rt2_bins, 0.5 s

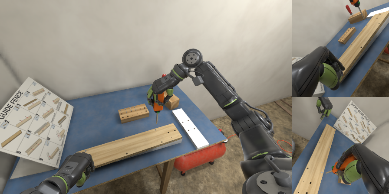R 462 -297 1054, 3 0 -100, 32 95 1, 16, tips 6 29 122, 20 41 116, 5 79 128, -13 80 121, -32 63 109. L 380 35 938, 20 -16 -97, -79 55 -26, 0, tips 21 -44 80, 17 -48 124, 6 -44 75, -10 -40 66, -22 -38 59. Base. Camera 99 -41 1447, 69 -35 -63, -45 -89 0

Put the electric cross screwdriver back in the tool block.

0 165 89 141 130 130 71 253 127 127 129 128 128 128 128 128 128 129 127 128 128 128 128 128 128 128 128 128 128 255 128 128 128 128 128 128 128 128 128 128 128 128 128 128 128 128 128 128
